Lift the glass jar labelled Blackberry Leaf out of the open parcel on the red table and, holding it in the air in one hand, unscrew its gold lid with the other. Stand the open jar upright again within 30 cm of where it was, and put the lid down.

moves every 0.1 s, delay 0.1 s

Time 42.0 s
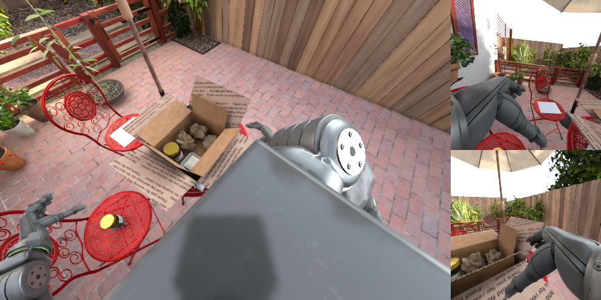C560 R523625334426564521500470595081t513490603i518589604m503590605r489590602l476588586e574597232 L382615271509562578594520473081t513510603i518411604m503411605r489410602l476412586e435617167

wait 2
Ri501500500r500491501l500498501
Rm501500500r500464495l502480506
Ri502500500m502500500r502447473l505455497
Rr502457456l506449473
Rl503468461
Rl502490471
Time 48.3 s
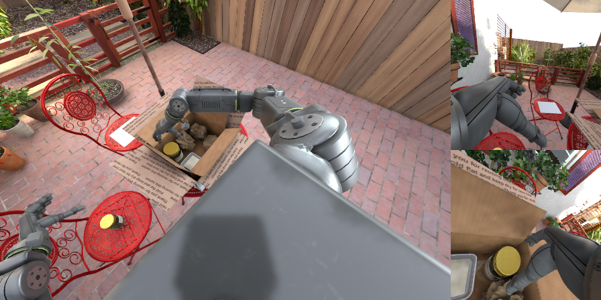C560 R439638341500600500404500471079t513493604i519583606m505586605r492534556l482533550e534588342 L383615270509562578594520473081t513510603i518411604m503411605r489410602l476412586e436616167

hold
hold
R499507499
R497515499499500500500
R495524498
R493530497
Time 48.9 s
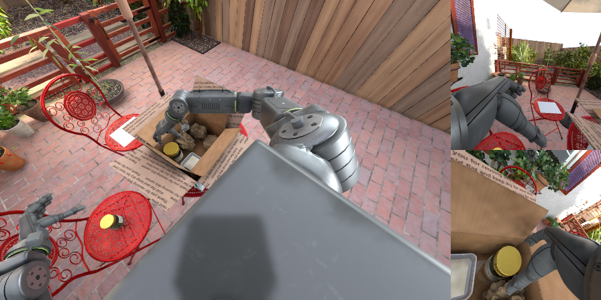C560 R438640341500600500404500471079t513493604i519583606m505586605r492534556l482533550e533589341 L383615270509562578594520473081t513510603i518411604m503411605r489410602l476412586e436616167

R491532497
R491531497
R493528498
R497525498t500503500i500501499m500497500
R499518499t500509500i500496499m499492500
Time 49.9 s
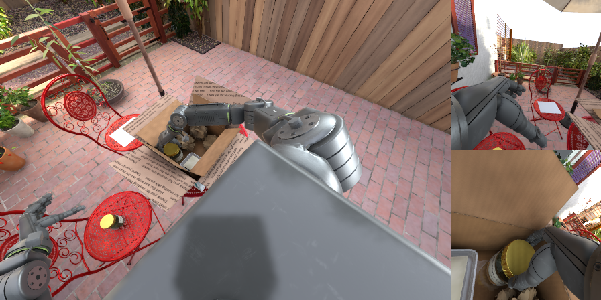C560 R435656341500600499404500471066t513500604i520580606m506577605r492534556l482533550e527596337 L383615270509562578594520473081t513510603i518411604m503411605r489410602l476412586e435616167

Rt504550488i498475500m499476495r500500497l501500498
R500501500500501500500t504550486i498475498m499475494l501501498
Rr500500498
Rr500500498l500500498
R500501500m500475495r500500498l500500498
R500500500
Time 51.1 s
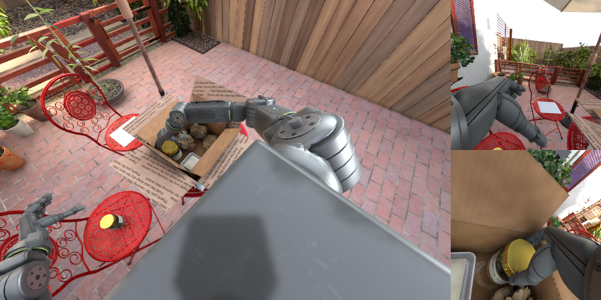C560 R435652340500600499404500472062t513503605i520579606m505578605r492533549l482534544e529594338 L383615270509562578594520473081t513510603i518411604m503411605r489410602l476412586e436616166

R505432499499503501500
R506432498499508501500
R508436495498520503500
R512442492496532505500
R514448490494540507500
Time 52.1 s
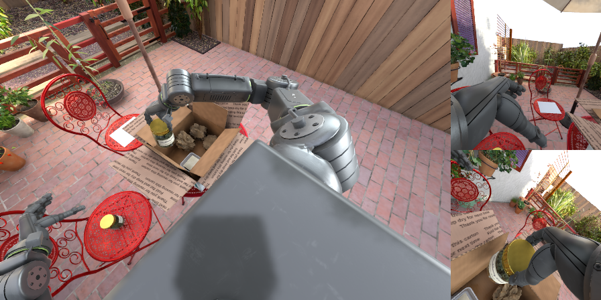C560 R442608336488599494407491535062t513503605i520579606m505578605r492534548l482535543e541581345 L383615270509562578594520473081t513510603i518411604m503411605r489410602l476412586e436616167

R508469489491536504500e488465514
R505474489491531503500e485448517
R502478489492528502500t503548486r500501499l500501499e482432518 L500498500501500500500
R501481489492527502500e478423514 L500497501502500500500
R499483489492526502500e475420508 L499495504503500501500e499502502
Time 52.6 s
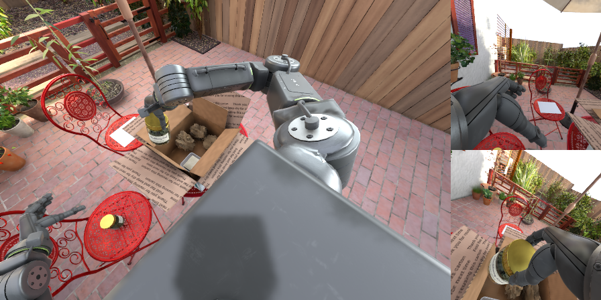C560 R444596332479597490435493575062t513503605i520579606m505578605r492535547l482535543e537567350 L383615270509562578594520473081t513510603i518411604m503411605r489410602l476412586e436616167

R497485488491526502500e469421501 L499493506505499501500e502504508
R492487485491528501500e460423494 L499490510508499502500
R486490481490529501500e450429486 L499488512511499502500
R477495477491529500500t502546488r500501500e440440480 L501488513513498503500
R470501473491528500500e433452473 L504489512515498503500
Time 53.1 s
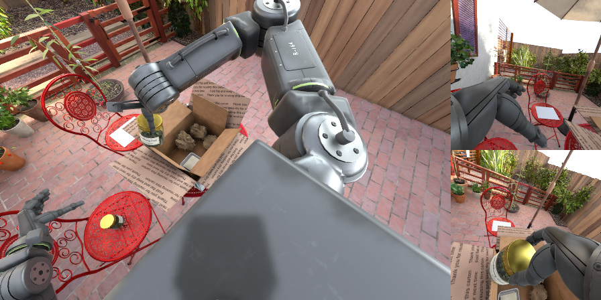C560 R441591326472595487465503594062t513503605i520579606m505578605r492535547l481536543e524538351 L382613273508556582594524475081t513510603i518411604m503411605r489410602l476412586e437618169

R462507468491527499500t502545488i498476499m500476495e427460466 L508491509516498503500
R457511464490527499500t503543490i498478500m500477496e424466457 L511494507516498503500
R452514461490527499500t503542491e423471448 L516497503516498503500
R448516459490528500500t504543490e426480443 L519500500516498503500
R447517457489528500500t504545489i498477499m500475495e430491440 L523503497515498502500
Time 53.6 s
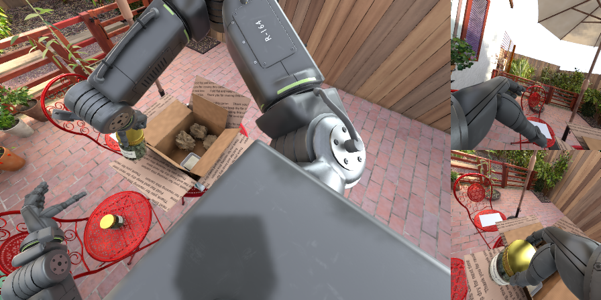C560 R429593315469594485497515599062t512503605i520579606m506578605r492536547l481536542e497521337 L384609277504541591594531482081t513510603i518411604m503411605r489410602l476412586e445622173

R446517457489528500500t504547488i498475499e437505443 L523505495514498502500
R449516459489526500500t504547487m499474495e446523454 L522506495512498501500
R454514462489524500500e455538466 L518506495509499501500
R464512470491519500500e467538476 L514504496506499501500
R475509479493513500500 L510503498504500501500
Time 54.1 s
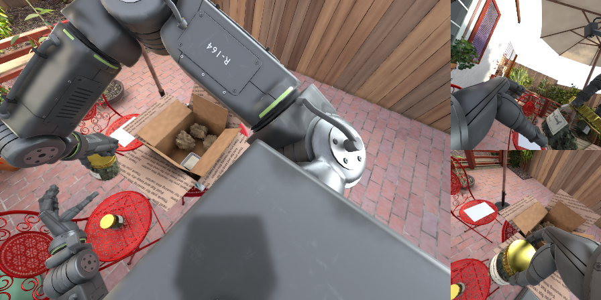C560 R406601299464592485536529589062t512503605i520578606m505578605r492536547l481536542e473524318 L392610277500522598593536492081t513510603i518411604m503411605r489410602l476412586e457623173

R487505488496508500500t504543490i497478499m500477495 L507501499
Rt504540492i497480500m501478496
Rt504538493i497481500m501479497
Rt504541491i498479500m501477496
Rt504546488i498476499m500475495
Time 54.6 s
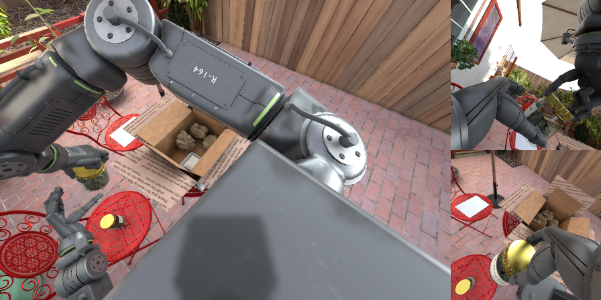C560 R399604293463591484547534581062t513503605i519578606m505578605r492536547l481536542e467531313 L395611276500519598593537493081t513510603i518411604m503411605r489410602l476412586e460623172

Rt503548487i498475499m500474495
hold
hold
L502499500
R503499501 L503498500
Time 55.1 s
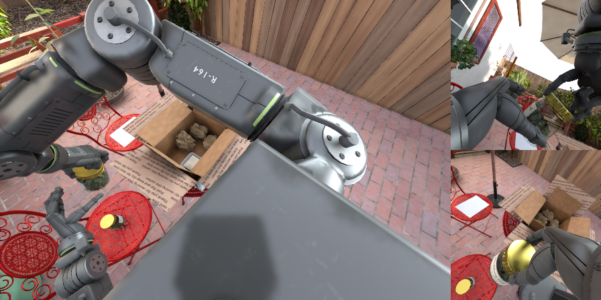C560 R399604293463591484547534581062t514503605i520578606m505578605r492536547l481536542e467532313 L395611276500519598593537493081t513510603i518411604m503411605r489410602l476412586e460623172

hold
hold
R502498501
hold
hold
hold
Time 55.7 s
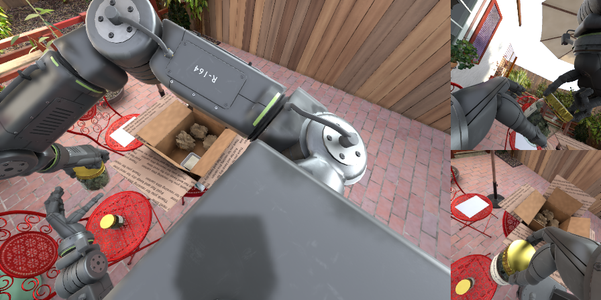C560 R399604293463591484547534581062t514503605i520578606m505578605r492536547l481536542e467531313 L395611276500519598593537493081t513510603i518411604m503411605r489410602l476412586e460623172

Rt501548487i497474499 L501500504
L502501510
L502504519
L502505527
L501506533
L502506535
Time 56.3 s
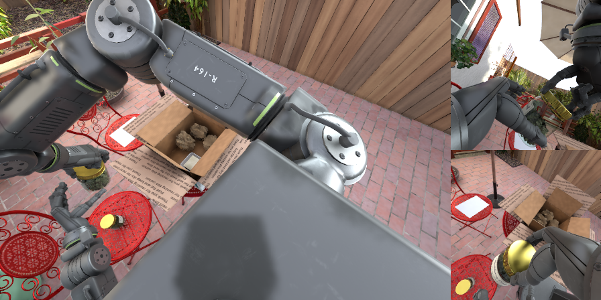C560 R399603293463591484547534581062t511504605i519578606m505578605r492536547l481536542e467531313 L395612281500519598593537493081t513510603i518411604m503411605r489410602l476412586e460624176

L501504529500500500500
L501502521t500498501i500502501m500503500r500503500l500502501
Rt505547487i498475498 L501501513t500492501i500508501m500508500r500509500l500506503
Lt500489501i500512501m500512500r500512500l500508504
Rt505546488i497476499m501474495 L501500503t500488500i500512500m500512500r500512500
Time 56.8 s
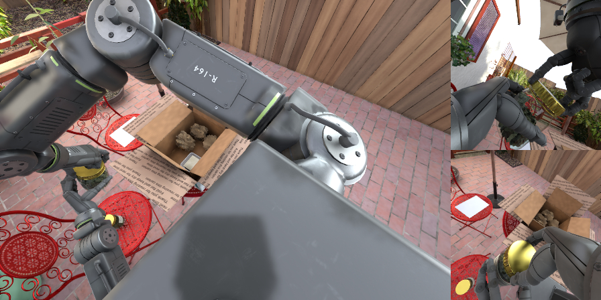C560 R399603293463591484547534581062t511504605i519578606m505578605r492536547l481536542e467531313 L395614291500518598593536493081t513507604i518414605m503414605r490414602l476415587e460626186

Lt500499500i500502500m500499500r500504500l500504502
Lt501480502i500506502m500501500r500502500
Lt501461498i499517502m500507500r500505500
Lt503447490i499526499m500513499r500507500
Li499527499l500503501
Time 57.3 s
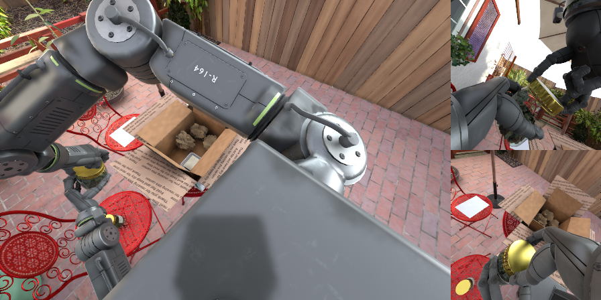C560 R399603293463591484547534581062t513503605i519578606m505578605r492536547l481536542e467531313 L395614292500518598593537493069t513502605i518420606m503420605r489420602l476421590e459627187

R502499499500499501500 Lt504450488i500528498m500513499r501509501
R502499499502494502500e502502504 L501499500500501500500
R502499500505488503500e503504507 L501499500499503499500l500501500
R502500500508480504500e505508512 L501498501498505499500t503450489r500508500
R502500500511473505500e507509515 L500498500497507498500
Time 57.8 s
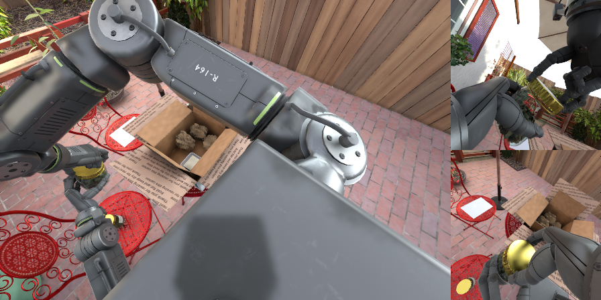C560 R399603293462591484543533584062t515503605i519578606m505578605r492536547l481536542e468531314 L395614292501519598593537492066t513500605i518421606m503421605r490420602l476422591e459626187

R502500500514464507500t499545488m501475495e510498514 L500498500496510498500
R502499499518455509500 L500498500495512498500
R503499500522446510500e516482514 L500497500494514497500
R504500499524440511500e522494525 L500498500494516497500
R504500499525436511500e529515539 L500497501493517497500
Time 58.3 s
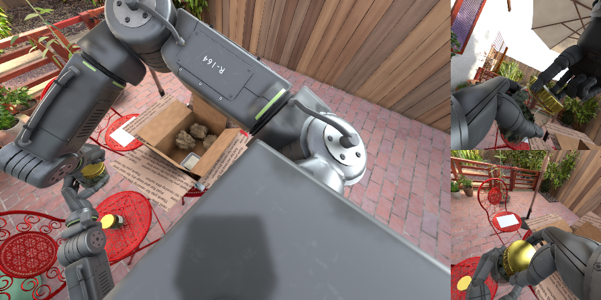C560 R399603294462591483495516599062t512503605i519578606m505578605r492536547l481536542e472530319 L395614292514524596592533478067t513500605i517421606m503421605r489420602l476422590e446624180

R504501500526435512500e537534549 L499498501493518497500
R503500501527434513500e539532546 L499498501493518497500
R503500501527434513500t503543490i498478500m501476496 L499498501493517497500
R503500501527435513500t503536494i498483500m501480497 L500497500493517497500
R503500500526437513500t504539493i498482500m501478497e529503521 L500498499492516497500
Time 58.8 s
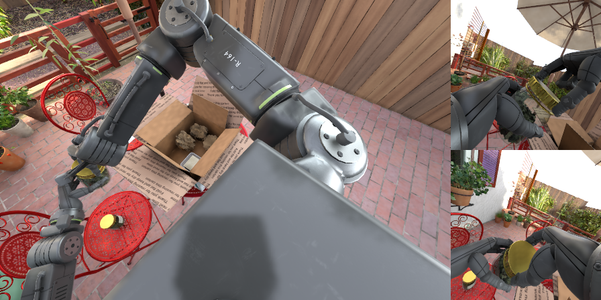C560 R400603294463591483422479559062t510503604i519577606m506578605r492536547l481536542e485536334 L396614292537530588585527455067t512500605i517421606m503421605r489420602l476422590e420610172

R502501501523442512500t506549487i497476499m500474495 L499498499493515497500
R501501502521447510500 L498499498493513498500
R501501502520451509500i497478499m500476495 L498499498494512498500
R501500502519452510500 L498499499494512498500
R500499502520449511500 L498499499494513498500
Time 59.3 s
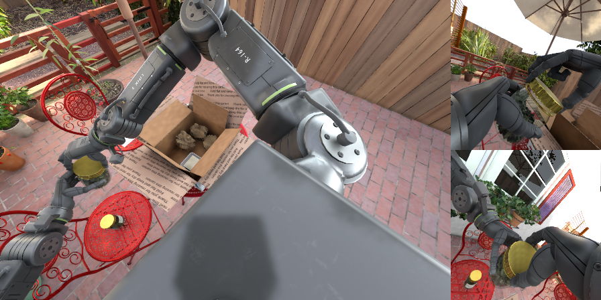C560 R400603294463591483411460480062t510502604i519576607m506577605r492536547l481536542e493537340 L396614292555535576575519437066t510499605i517421606m503421605r489419602l476421590e397585173

R500499502522444511500e491520498 L499499499493514498500
R500499502524440512500t507550487 L499499500492516498500
R500499502526437512500 L500499501492517498500
R501498502526435512500 L501499501492518497500
R501497501526435512500 L501499501492518497500
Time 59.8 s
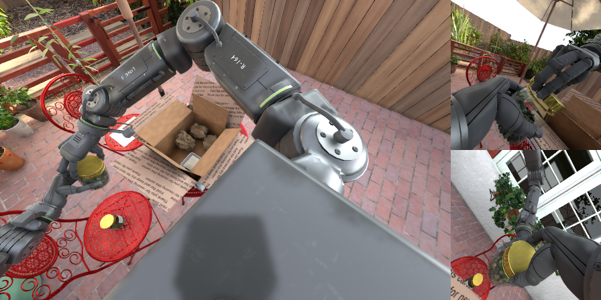C560 R400603294463591483458467416062t513502605i519577607m505576605r492536547l481536542e490542339 L395614292569538562563511423067t512500605i517421606m503421605r489420602l477422590e387564183

R501495501524441511500 L501498501493517498500
R501495501520450509500 L500498501493514498500
R502495501513466506500 L501499500495510499500
R502496500507481503500
Rt502549486i498477498 L502499500
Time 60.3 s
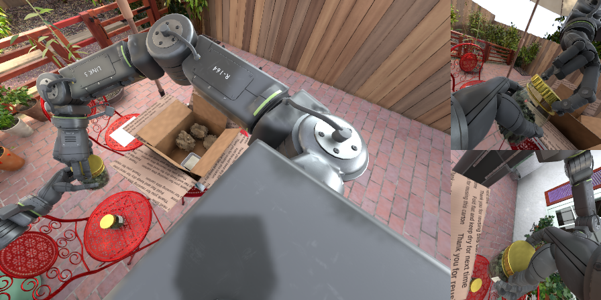C560 R400602294463591483534496406062t514502605i519577607m505577605r492536547l481536542e478543329 L396614291582540542545501411067t513500605i517421606m503421605r489420602l477422590e385554195

Lm501514499r501509501l499501501
hold
hold
hold
Lr501508500l500503501
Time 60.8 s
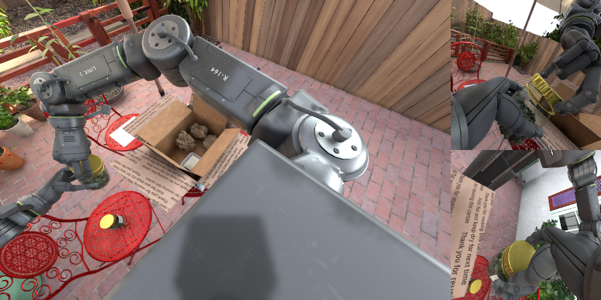C560 R400602294464591482538497408062t514503605i519577606m505577605r492536547l481536542e476543328 L395614291582541540544501410067t513500605i518421606m503421605r489420602l476422591e385553196

hold
hold
R504492501 Ll499500500
R508486505500501500500t501549487m501475495
R515480518499507499500
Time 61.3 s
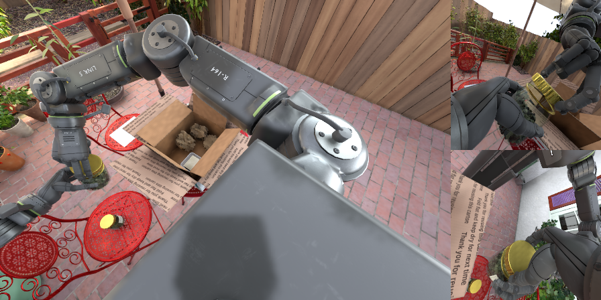C560 R400601294464591482538497407062t514503605i519577606m505577605r492536547l481536542e476543328 L396614291582541540544501410067t513500605i518421606m503421605r490420602l476422591e385553196

R522479533497515497500 Lt502451489l501501500
R529481550495524494500 L504498503
R534484563494530492500e548486533 L507497508500500499500
R536487570493535491500t503543490i497480499m500478496 L512495516501500497500
R537491574493537492500t503538493i497482500m500480497 L517493523502500495500
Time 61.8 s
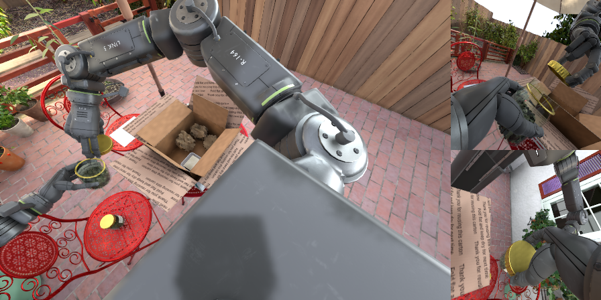C560 R409594310465593487513491401062t511503605i520577606m506578605r492536547l481536542e488538337 L396614293582540540544501410067t513500605i518421606m503421605r490420602l476422590e385553196

R535500574494539492500t503539493m500479497 L521492529503500493500
R533510574495539492500t504545489i497479499m500476495 L524491533503500492500
R527525571496539493500t504547487i497476499m500474494 L525491535503500491500
R522538565497537494500t505548487 L525490536503500491500
R515553557499534495500 L526490536503500491500
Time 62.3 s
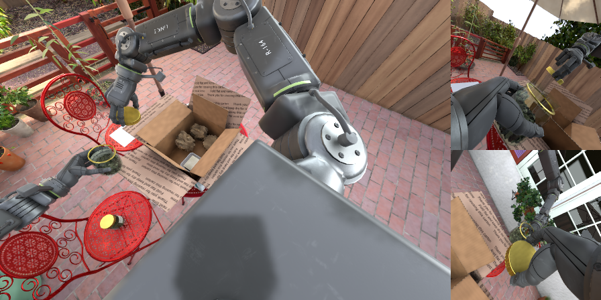C560 R420596336470595495467485407062t511503605i520577606m506578605r492536547l481536542e508536347 L403611303585532541543500410067t513500605i518421606m503421605r490420602l476422590e385556204

R509563548501531495500 L526490536503500491500
R504570541502528496500 L526490536503500492500
R500573535503525496500 L526490536503499492500
R499568528503521497500 L525491536502499492500
R498560522503517498500 L526491536502500491500
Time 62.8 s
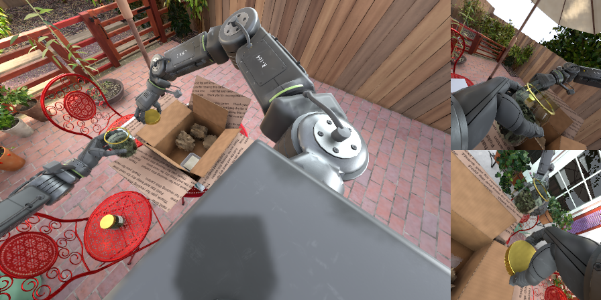C560 R424622357478597507429488431062t512503605i520577606m506578605r492536547l481536542e511547349 L414607319589519542543498410067t513500605i518421606m503421605r490420602l476422590e387561214

R497548515503512499500 L525491534503500491500t501451489r500509501
R496538509 L523491532503500492500
R496528505 L519493525502500494500
R496522502t503538493i497482500m500480497 L513494517502500496500
R497515501t501513500i499494501m500493500 L508496509r501508500
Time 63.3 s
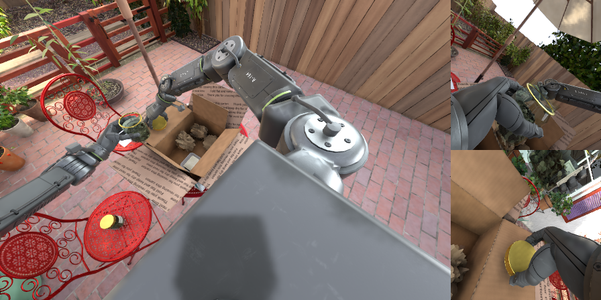C560 R422639363481597512420491441062t512503605i520577606m506578605r492536547l481536542e506559346 L422604331590508542542496410066t512500605i518421606m503421605r489420602l476422590e392566225

Rt500499500i500501500m500501500
Rt499499500i500501500 L502498500500499499500
Rt499499500i500502500m501502500
R501499498t500499500i500502500m501502500
Rt500494499i500505499m500505500r500499501l500499501
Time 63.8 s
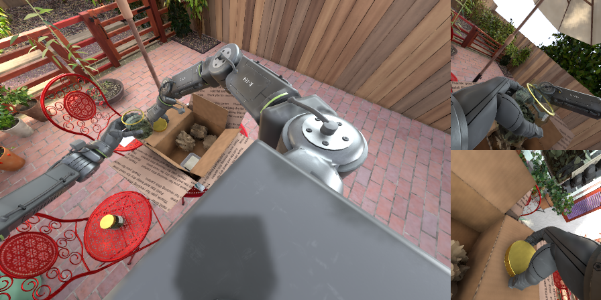C560 R422642364481597512420491441068t512500605i520580606m506580605r492536547l481536542e504563345 L424603333590506543543496410066t512500605i518421606m503421605r490420602l476422590e393567228

Rt500491499i500506499m500506500l501498502
Rt500494500i500506499m500503500r500498505l501497503
Rt500499501r500499504l501499504
Ri500499500
Ri500498501r500500502l500500503
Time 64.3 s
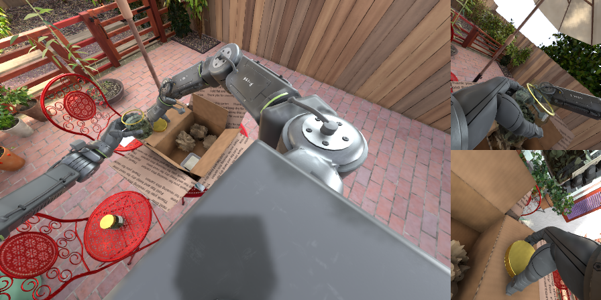C560 R422642363480597512420491441081t512492604i520587605m506585606r492534551l482533546e504563345 L424603333590506543543496410066t512500605i518421606m503421605r490420602l476422590e393567227

Ri500498500l500499502
Rr500500502l500499502
Rm499500500
Rr500500502
Rl500501501
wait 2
